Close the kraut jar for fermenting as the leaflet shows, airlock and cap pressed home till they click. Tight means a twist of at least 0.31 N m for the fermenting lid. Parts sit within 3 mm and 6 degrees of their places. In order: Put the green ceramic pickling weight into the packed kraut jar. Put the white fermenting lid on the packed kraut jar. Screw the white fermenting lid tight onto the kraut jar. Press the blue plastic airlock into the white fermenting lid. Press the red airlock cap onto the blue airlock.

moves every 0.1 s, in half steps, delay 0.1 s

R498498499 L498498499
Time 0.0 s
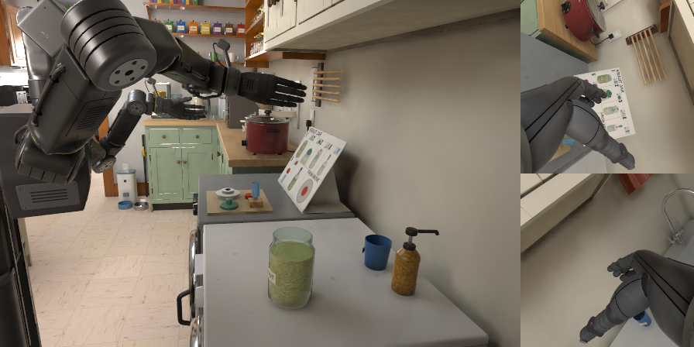C515 R516504456570517569569505428081t513490603i518589604m503590605r489590602l476588586e451490372 L442523564595486474470459414081t513510603i518411604m503411605r489410602l476412586e347576570

R498494499 L498494499
R498482499e501484502 L498482499e500484500
R498466499e501466502 L498464499e500466500
R497446497e500450500 L498446499e502448501
R497432497e498442501 L498432499e506434507
R499434496e498442501 L499434498e503436505
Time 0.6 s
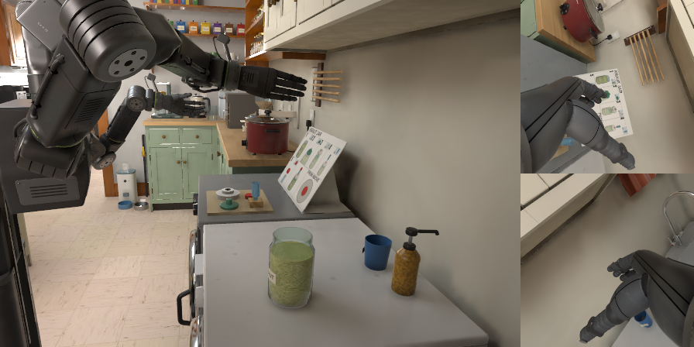C515 R516500456570517569569505428081t513490603i518589604m503590605r489590602l476588586e451486372 L442518564595486474470459414081t513510603i518411604m503411605r489410602l476412586e347571570

R499436498e501442502 L499436498e503438503
R499442498e502442501 L498442499e500442500
R498440499e502442501 L498440499e500442500
R498442499e502442501 L497442497e500444500
R498446499e502444501 L497446497e499446498
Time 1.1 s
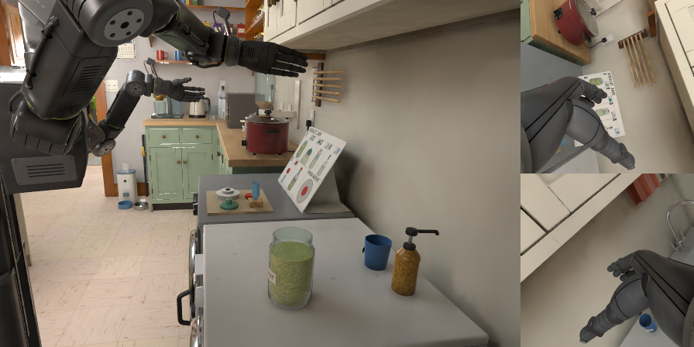C515 R516487456570518569569505428081t513490603i518589604m503590605r489590602l476588586e450474372 L442505564595486474470459414081t513510603i518411604m503411605r489410602l476412586e347559571

R498458499e505448503 L497456497e496456493
R498474499e504464501
hold
hold
hold
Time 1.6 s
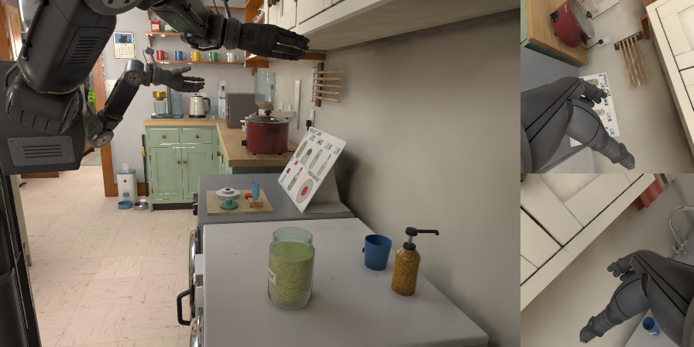C515 R516480456570517569569505428081t513490603i518589604m503590605r489590602l476588586e451465372 L442498564595486474470459414081t513510603i518411604m503411605r489410602l476412586e346551570

hold
B500497498
B501488493
B503475486
B505462480
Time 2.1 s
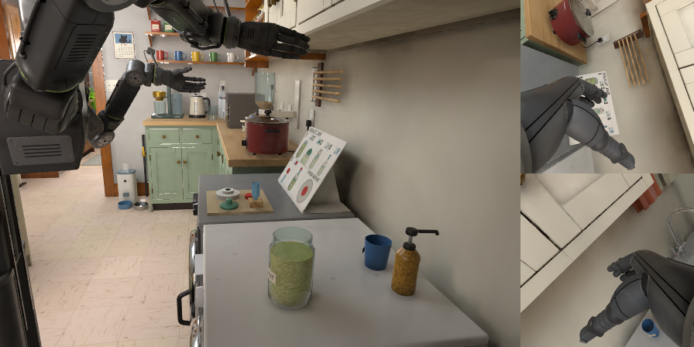C515 R517479454571518568568504427081t513490603i518589604m503590605r489590602l476588586e451465370 L444498562595485473469459414081t513510603i518411604m503411605r489410602l476412586e348551568

B505451474
B505443469
R498498492 B506439466
B506438466
B506440467
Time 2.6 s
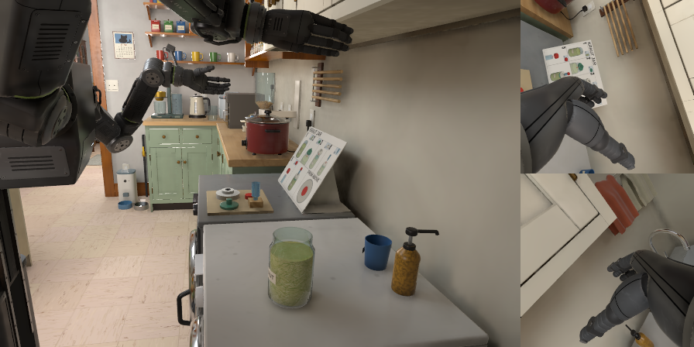C515 R532479406579517559559505420081t513490603i518589604m503590605r489590602l476588586e456465331 L473498522591486461459459418081t513510603i518411604m503411605r489410602l476412586e379551541

B505445470
B504453474
B503464480
B503477487
B502490495
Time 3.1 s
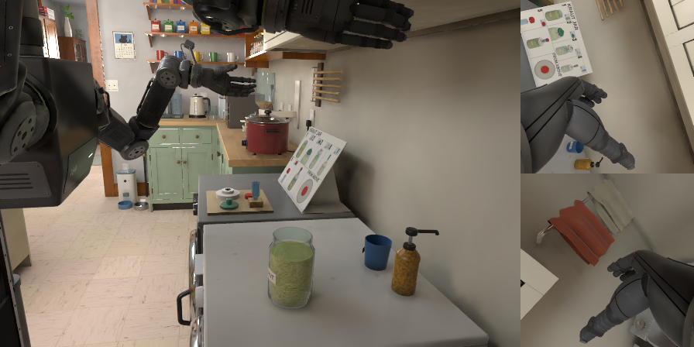C515 R539480372583517553553505415081t513490603i518589604m503590605r489590602l476588586e457465307 L490497493588486454453459422081t513510603i518411604m503411605r489410602l476412586e396551522

hold
hold
hold
hold
hold
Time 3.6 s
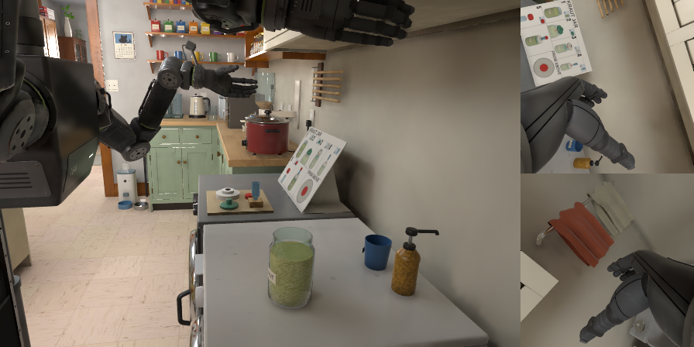C515 R539479373584517552552505415081t513490603i518589604m503590605r489590602l476588586e457465304 L490498494588486454452459422081t513510603i518411604m503411605r489410602l476412586e398551520

hold
hold
hold
hold
hold
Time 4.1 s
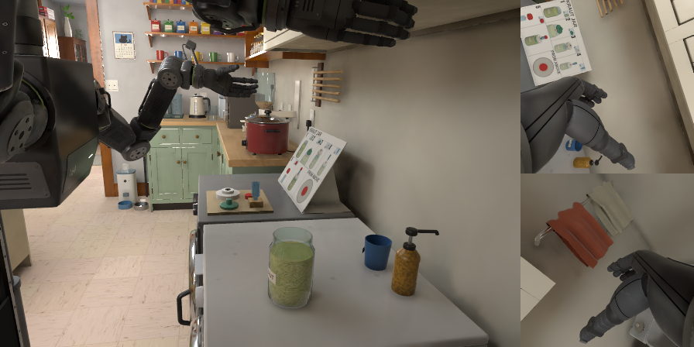C515 R539479373584517552552505415081t513490603i518589604m503590605r489590602l476588586e457465304 L490498494588486454452459422081t513510603i518411604m503411605r489410602l476412586e398551520

hold
hold
Lr500501500
Li501500500m501500500r500517501l501507503
Li502500500r501544490l503531505
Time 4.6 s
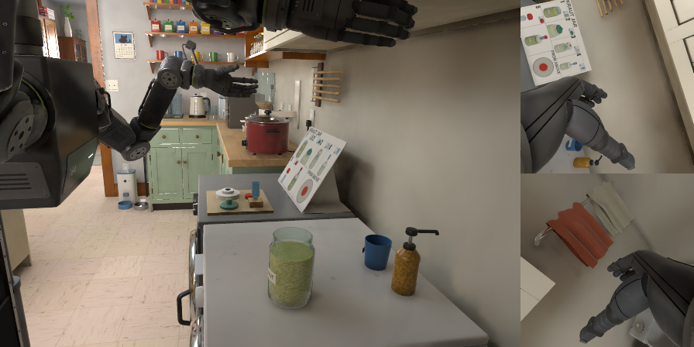C515 R539479373584517552552505415081t513490603i518589604m503590605r489590602l476588586e457465304 L490498494588486454452459422081t513510603i518411604m503411605r489411602l476412586e398551520

Lm502500500r502553464l506551489
Lr502538456l505546464
Ll505523460
Ll501503475
Ll500500494
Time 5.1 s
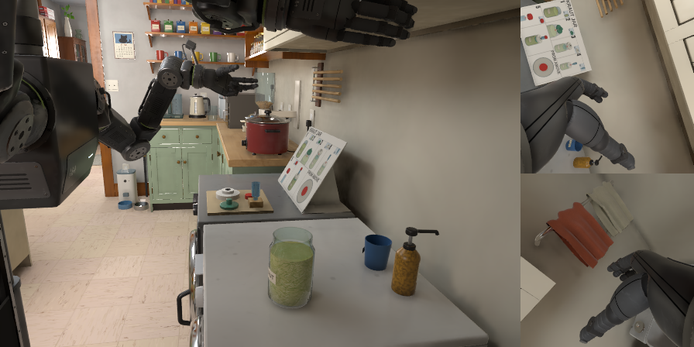C515 R539479373584517552552505415081t513490603i518589604m503590605r489590602l476588586e457465304 L490498494588486454452459422081t513510603i520411604m505411605r492467560l482468554e398551520

Lr500499497l500500498
Rt500497499i500504498m500501499 Lr500499497
Rt500490495i500511494m500507496r500504498l500502499
Rt500484490i500516490m500511493r500508495l499506496
Rt499483488i500517488m500517488r500516490l498513490
Rt498488490i500511491m500512491r500517488l498514487
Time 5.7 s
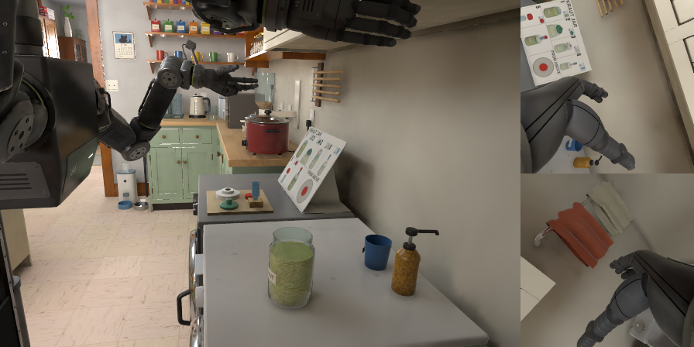C515 R539479373584517552552505415081t512475595i518603598m503600598r489598597l476594582e457465304 L490498494588486454452459422081t513511603i520411604m505411605r492467556l482467550e398551520

Ri500506493m500510492r500512491l499510490
Ri500505495r500506494
Rm500503498l500503496
R501504502500498500500t501500500l499503496 L501502502502500501500t500497501i500505501m500503500
R522528519500484500500t501500500r500501500e531536492 L511522518511504511500t500492501i500511501m500508500
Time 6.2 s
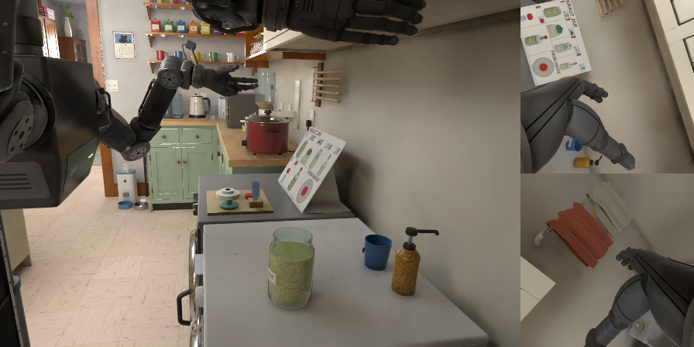C515 R539479373584517552552505415081t511469589i518610590m503610591r489610588l475603573e457465304 L490498494588486454452459422081t513511603i520411604m505411605r492467556l482467550e398551520

R545556537499468498500t502500500e556572485 L524544537520508521500t500488501i500514501m500512500
R563582549499456498500e569600481 L536562550527510530500t500489500i500512500m500512500
R567596550499452498500e562600483 L542570557532510533500t500489500i500511500m500512500
R560606546499450498500e554606485 L538574558532510535500t500488500i500511500m500512500
R548612541501450498500e544604486 L530574558532510535500t500492500i500504500m500511500
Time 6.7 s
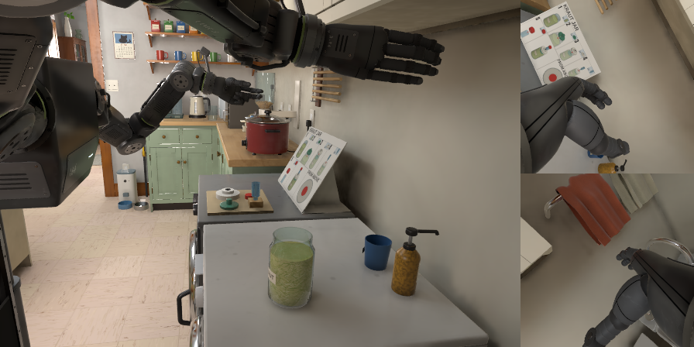C515 R550494383567518572573504431081t513469589i518610589m503611591r489611588l474605571e469481302 L498510503585511448454465418050t513493605i520432606m505429605r492467556l482467550e393545523

R530604533501456498500l500501499e538614486 L520564551529508530500t500495500i500504500m500505500
R517592524501464498500e530642481 L513554542523506525500t500496500i500502500m500504500
R510578516499470498500e520658480 L509544533520506521500t500496500
R511578509499472498500e509664487 L506544531518506520500i500503500m500503500e498476509
R507592504499468498500e496662493 L506556538523508525500t501488498i500507499m500507498r500500498l500500498e496472509
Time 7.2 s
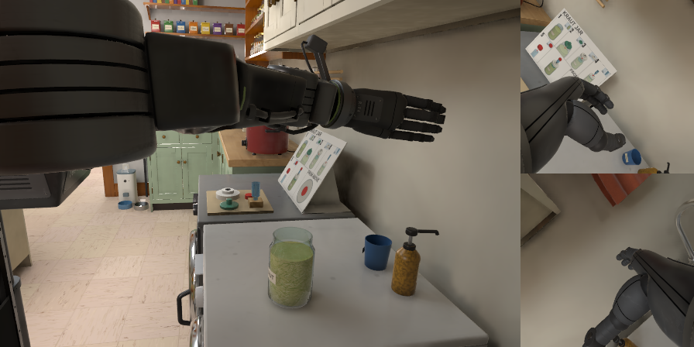C515 R554513390546518587588503453081t513469589i518610589m503611591r489611588l474605570e475508299 L501522511578534447455471415037t513486605i520436606m505437605r492467556l482467550e391538526

R499614504501464496500e484650496 L502568547526508528500t500499500i501500500m500499500r500499500l500500499e496468509
R488632501501460496500e472632495 L498580554532510533500i500498500m500498500
R478640502501458496500e468608496 L492584556532510535500r500500501l500500501
R466640499501458498500e465586495 L487584558533510537500
R456638497501458498500e470566496 L482586555533510537500
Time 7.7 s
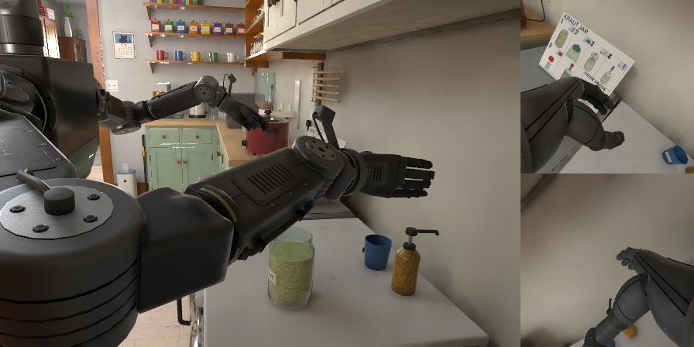C515 R552538391521518596598502478081t513469589i518610589m503611591r489611588l474605569e470532298 L501539522564560452455479413035t513484604i520437605m505437605r492466556l482467550e390531527

R447634494501460498500 L475584554535510536500
R440630491501460498500 L471584553535510536500
R431626490499460498500e497496495 L464580551535512536500
R427624489500460500500e506486500 L459578548533512537500
R427620489500464500500e512488507 L455576547532512535500
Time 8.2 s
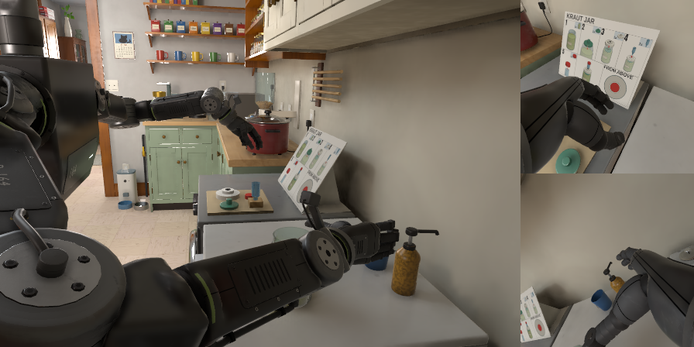C515 R539565390493517598600500507081t513469589i518610589m503611591r489611588l474605569e467537297 L495557533542583465452488413036t513485605i520436605m505437605r492466556l482467550e389528528

R429618492500466500500e519498518 L450572545534510534500
R440614508499474498500e521520532 L446568544534510534500
R454606523499482498500 L443564540535510536500
R471576524 L440560537533510537500
R484542517498496501500 L439560535532510535500
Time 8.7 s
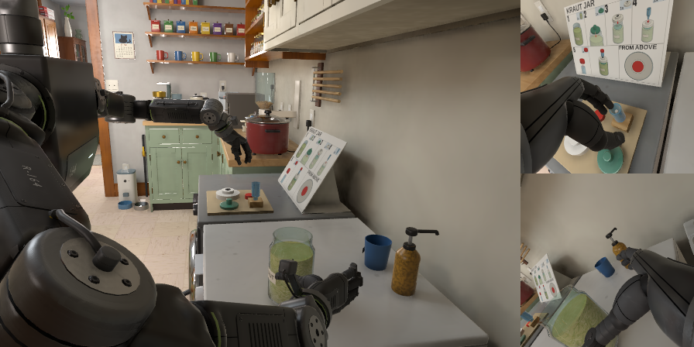C515 R528586392478517596597499523081t513469589i518610589m503611591r489611588l474605569e470540300 L486570542521596482448495415036t513485605i520436605m505437605r492466556l482467550e388525529

L442564530529510531500
L449572526526510526500
L463584516518506520500
R499498498 L475594509
L488572503
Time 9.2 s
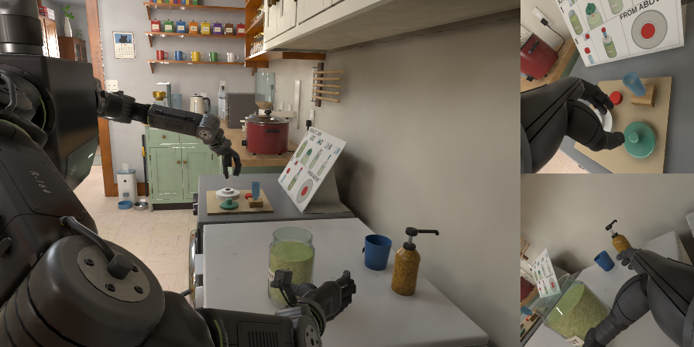C515 R527589393477517596597500524081t513469589i518610589m503611591r489611588l474605569e470542303 L475585548502600499443500418036t513485605i520436605m505437605r492466556l482467550e386524529

L494542500502500501500
hold
hold
hold
hold
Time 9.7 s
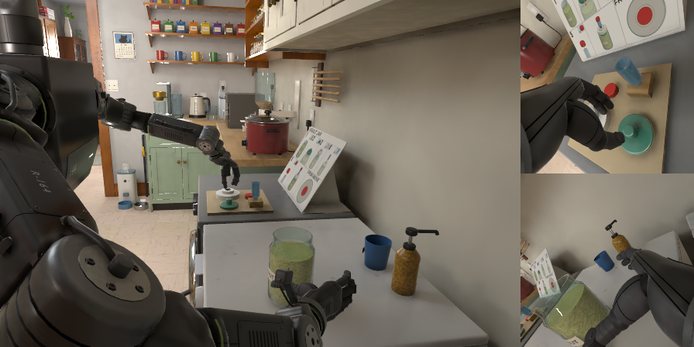C515 R527589393477517596597500524081t513469589i518610589m503611591r489611588l474605569e470542303 L474592549500600500443500418036t513485605i520436605m505437605r492466556l482467550e386530527

hold
hold
R498498499 L498496499
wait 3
R492508523 L496516501
R486518549 L494532502
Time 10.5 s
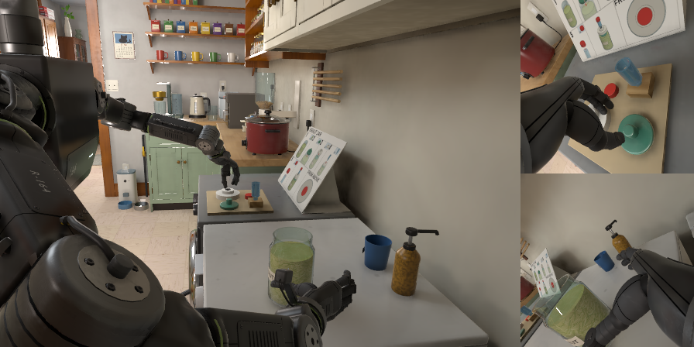C515 R527589393477518596597500524081t513469589i518610589m503611591r489611588l474605569e470542303 L474592549500600500443500418036t513485605i520436605m505437605r492466556l482467550e386530527

R482526571 L493546504
R480528578 L493546504
R480528578 L495540503
R479530574 L496534499
R481528567 L496530499
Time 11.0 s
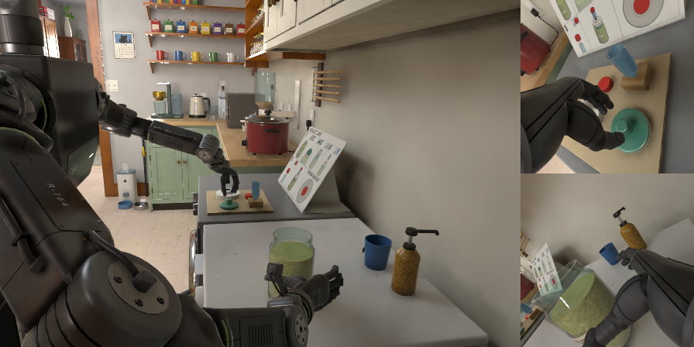C515 R523595409476517596597500524081t513469589i518610589m503611591r489611588l474605569e472551311 L473601550500600500443500418036t513485605i520436605m505437605r492466556l482467550e387535526

R483524560 L497528497
R484518550 L498528499
R488512540 L498526499
R490506525
L499508496
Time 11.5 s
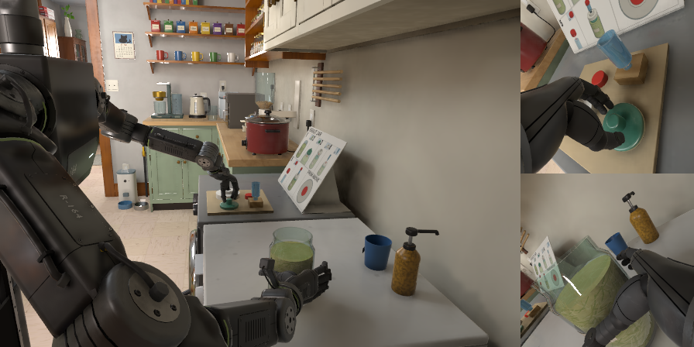C515 R521599419476517596597500524081t513469589i518610589m503611591r489611588l474605569e472557318 L473607550500600500443500418036t513485605i520436605m505437605r492466556l482467550e387539525

hold
Rt500502502i500497502m500497502r500497503l501497503 Lt500496500i500503500m500502500
Rt500508507i500491507m500492507r500491507l502493508 Lt500494500i500505500m500505500
Rt500511509i500488509m500489509r500487509l502491510 L498498499i500505500
Rt500510507i500489508m500489508r500487509l501492508 Lt500495500i500505500m500505500
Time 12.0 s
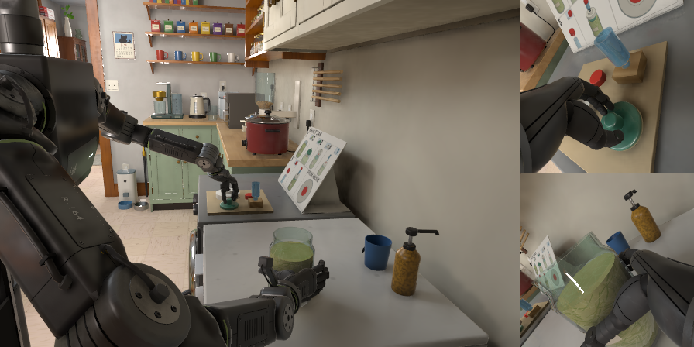C515 R521599420477518596597500524081t513473593i518605594m503606595r489606592l475601575e471558319 L473607550500600500443500418028t513481605i520440605m505440605r492466556l482467550e387540524

Rt500501502i500488508m500487508r500488508l501490509 Lt500496500i500505500m500505500
Rt500493494i500489507m500488506r500488505l500490508 Lt500496500i500505500
Rt500492493i500497502m500488504r500487503l500490506 Lt500496500i500505500m500505500
Rt500502500i500496501m500502499r500498501l500497502 Lt500496500i500506500m500505500
Rt500511506i500496500r500503500 Lt500501500i500506500m500505500
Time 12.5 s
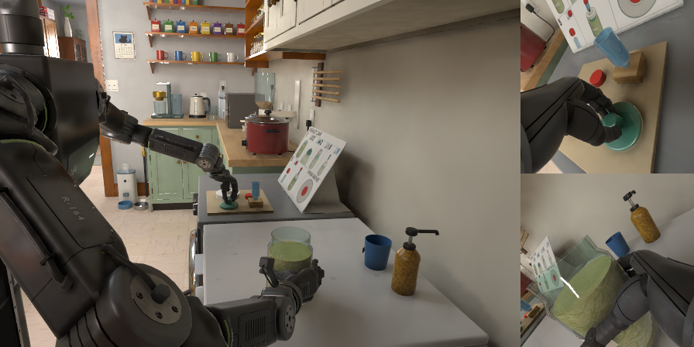C515 R521599419477517596597500524081t513470591i518594602m503589605r489587602l477585587e471557319 L474607550500600500443500418017t513476605i520446606m505446605r492466556l482467550e387540525

Rt500512507i500498500m500504498r500505499 Lt500495498i500503499m500501499r500500499
Rt499510505i500496501m500497501r500498501l500501500 Lt501486496i499505498m500504498r500500498l500500498
Rt499506503m500495502r500499500l500498501 Lt502478493i499507497m499506497r500500497l501500498
Ri500496502 Lt502479493i498508497m499508497
Rt500504501i499495502m500497501r500499500 Li498510496m499509496r500500498l501499498
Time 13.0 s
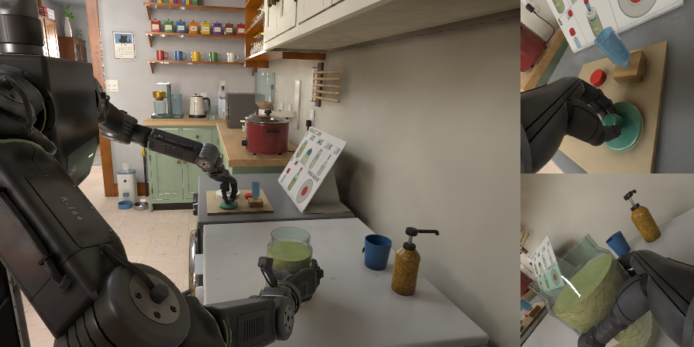C515 R521599419476517596597500524081t513483600i518592602m503591604r489591602l477586587e471557319 L473607550500600500443500418014t513474604i520448606m505447605r492466554l482467548e387540525

Rt500505501i499494502 Li498511496r500500498
Rt500506502m500497501r500497501 Lr500500498l500500498
Rt500507503i500494503 Lr500500498l500500498
Rt500508503i500494503m500496501r500497501
Lr500500498l500500498
Rt500510503i499489504 L499484498
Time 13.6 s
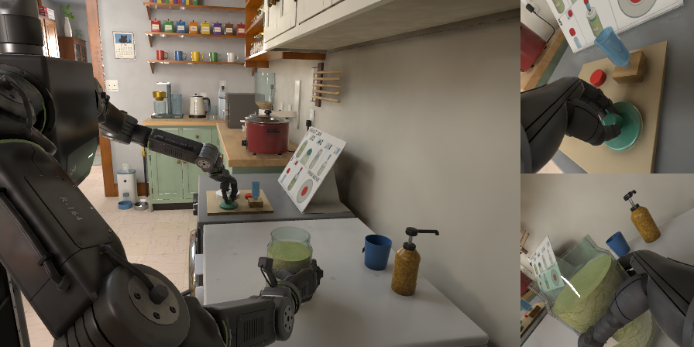C515 R521599419477517596597500524081t513484600i518594602m503591605r489590602l476585587e471558319 L473607550500600500443500418013t512474604i520448605m504447605r492467551l482466545e387540525

L499458498
Rt500512503i499488504m500495501r500497501 L501428496500508500500r500499498l500499499
L503402487500520500500
L510396466500530500500
L522406434500538500500
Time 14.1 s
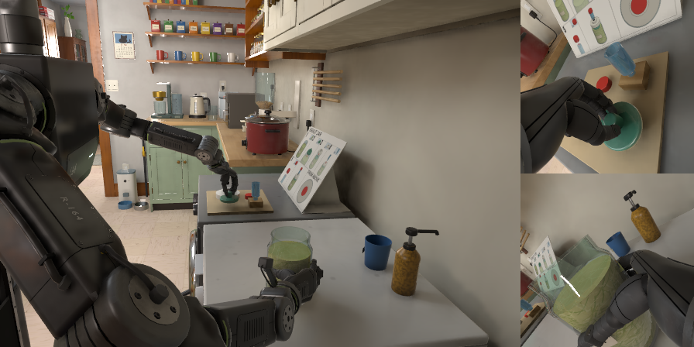C515 R521599419477517596597500524081t513484601i518593602m503591605r489590602l476585587e471558319 L474599549500600500440500420013t512474604i520448605m504447605r492466548l482466544e386533527

L533424406500542500500
L540438386500544500500r499499499l500499499
L543446376500544500500
Rm500494501r500495501 L544450372498546501500
L546450370498546501500
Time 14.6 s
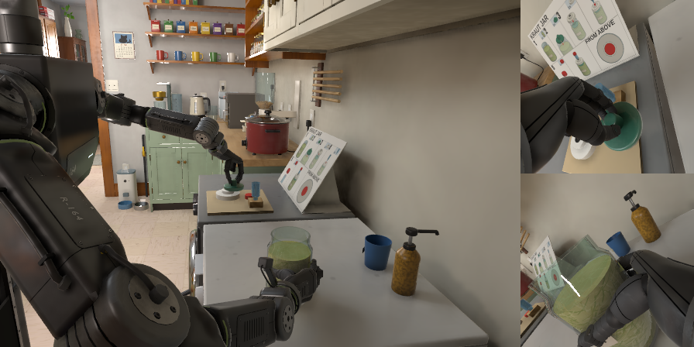C515 R521599419477517596597500524081t513485601i517593603m503591605r489590602l476585587e471558319 L480583532500600501421501439013t512474604i520448605m504447605r491465547l482465543e387527528

L546452370498546501500
L547454369500544500500
L547456369500544500500e573542486
L547458367499546498500e580518491
Rt499510502m500493501r501495502 L545460368499546498500e585498493
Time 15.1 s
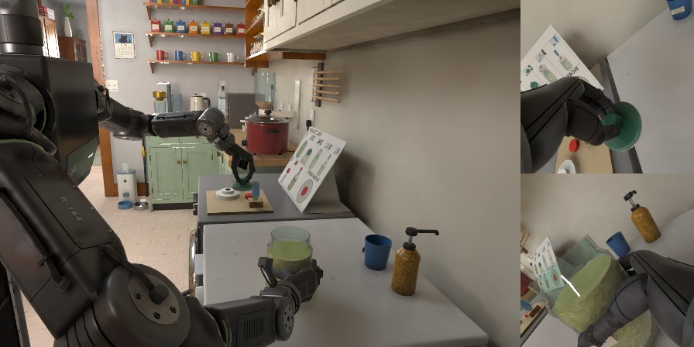C515 R521599419477517596597500524081t513485601i517593603m503591605r489590602l476585587e471558319 L490574504500600500405500469013t512474604i520448605m504447605r491465547l482465543e400539525

L545464368498546499500e591490490
L546468370498546501500e596484487
L547472367498546501500e599478484
L547474367500546500500e604472478
L547478367500546500500e604468472
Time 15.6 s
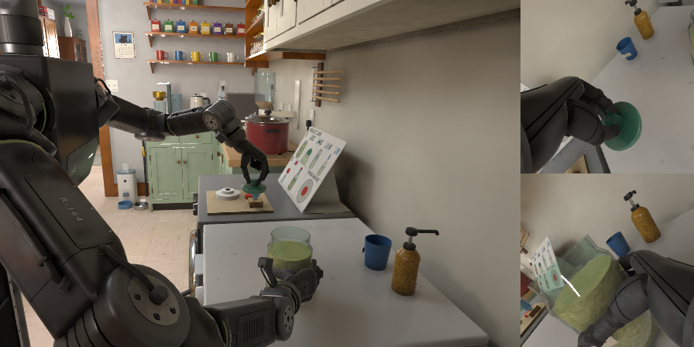C515 R521599419477517596597500524081t513485601i517593603m503591605r490590603l476585587e471558319 L499568480500600500400500497013t512474604i520448605m504447605r491465547l482465543e415537523

L547480367500546500500e605480459
L546484365498548499500e603480451
Rt498509502i500490503 L546486365498548499500e601480444
L546488365498548499500e600482434
L548488365498546501500
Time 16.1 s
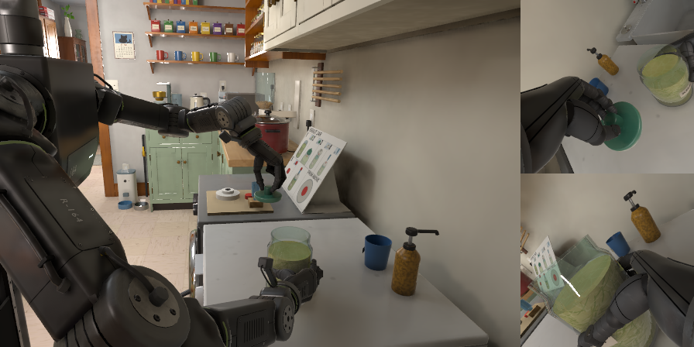C515 R521599419477517596597500524081t513484601i518592603m503591605r490590603l476585587e471558318 L508564453500600501404500530013t512474604i520448605m504447605r491465547l482465543e436533515

L547492367498546499500
L545496374498546499500
L537514393499544498500
L527536422499542498500
Rt498508502i499492503r500494501 L516544452498532499500
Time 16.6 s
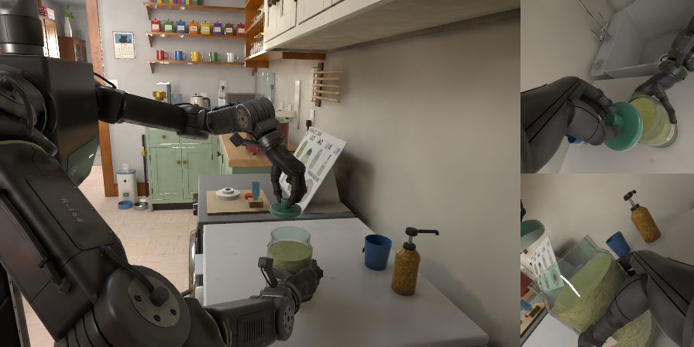C515 R521599419477517596597500524081t513484601i518592603m503591605r490590603l476585587e471558319 L518564425500600501421499561013t512474604i520448605m504447605r491465547l482465543e455532497

L507534479498520499500
hold
hold
hold
hold
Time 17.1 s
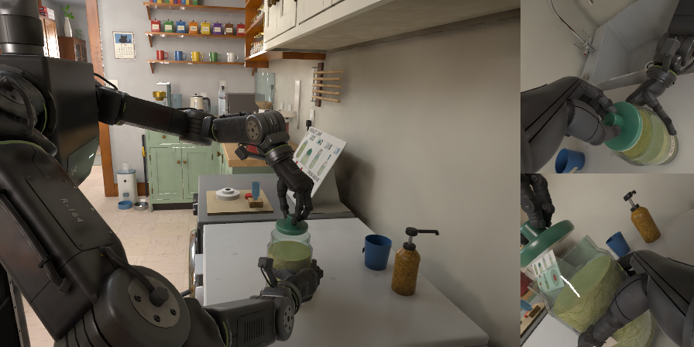C515 R521599419477517596597500524081t513484601i517593603m503590605r489589602l476585587e471558318 L520569421500600500429500570013t512474604i520448605m504447605r491465547l482465543e456534494

hold
Li498512496m501510496r500499500
hold
L496500501
hold
Rt498507501i500492503m501493501
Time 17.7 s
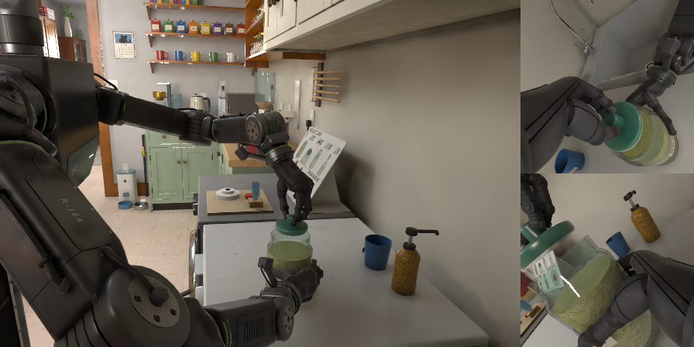C515 R521599419477517596597500524081t513484601i517593603m503590605r489589602l476585587e471558318 L520570421500600500428500570014t512474604i521449605m506447605r491464547l482465543e456535494

L498498501
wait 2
L498506501
L497518503
L497532503t504481493m499509496
L497542503
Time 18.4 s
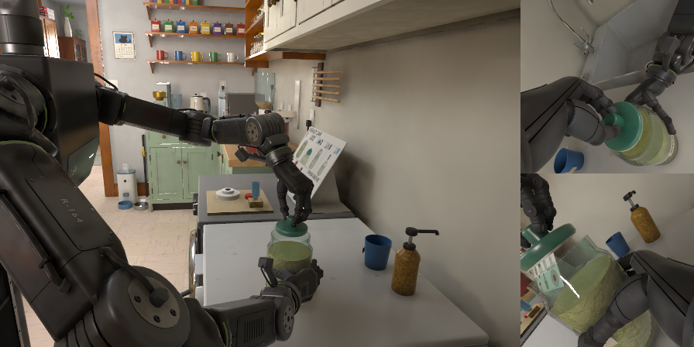C515 R521599419477517596597500523081t513484600i518593603m504590605r490589602l476585587e471558318 L520571421500600500428500570014t512474604i521449605m506447605r491464547l482465543e455536494

L496546501
L496546501
L498540501
L498532501
hold
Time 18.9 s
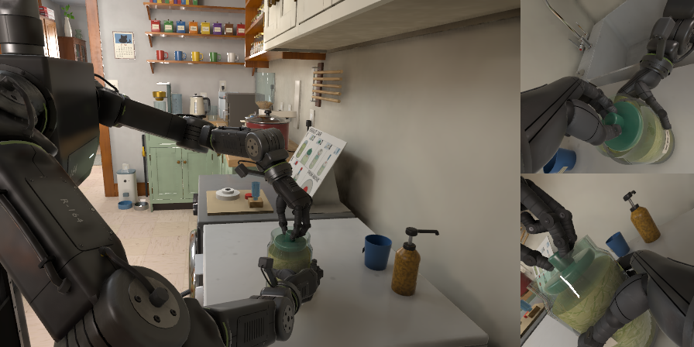C515 R521599419477517596597500523081t513484600i518593603m504590605r490589602l476585587e471558318 L520581421500600500428500570014t514474604i521448606m506447605r491464547l482465543e454540494

hold
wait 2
Lt501485495i498509496m499507497
Lt500495499i499503499m500502499
Lt500501500i500499500m500499500
Lt500501500i500499500
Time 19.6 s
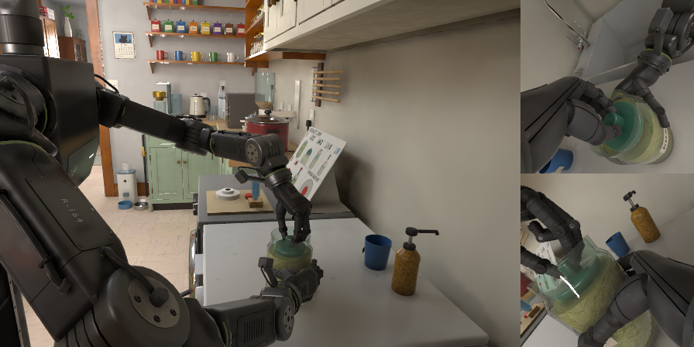C515 R521599419477517596597500523081t513484600i518593603m504590605r490589602l476585587e471558318 L520582421500600500428500570015t513475605i520448605m505447605r491464547l482465543e453541494

Lt500502500i500498500m500498500
Lt500502500i500498500m500498500
Lt500504500i500494500m500495500r500501501l500501501
Li500495500m500496500l501502502
Rt499507502m499494501 Lm500498500r500501505l501502504
Li499499500m500499500r500501504l500501503
L498484501l500499504
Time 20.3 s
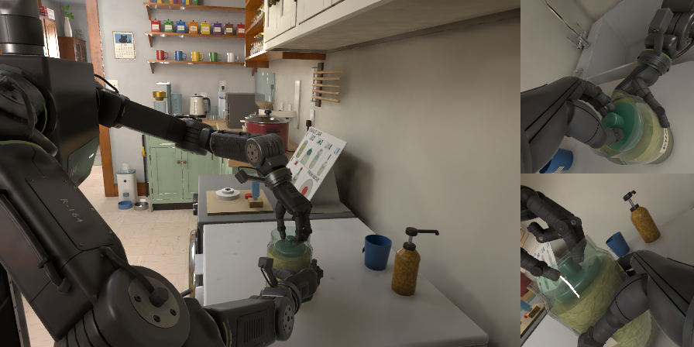C515 R521599419477517596597500523081t513484600i518593603m504590605r490589602l476585587e471558318 L520582422500600500428500570026t513480605i521441606m506442605r491465549l482466544e453541494

L498458501r500502503l500500504
L496430507495494503500t500505500i500496500m500494500r500501503e506466513
L491412521485484506500t500510500i500490500m500489500r500500502
L484418548476476511500t500515500i500485500m500485500r500500501
L472442580471472514500t500514500i500487500m500487500r500499501
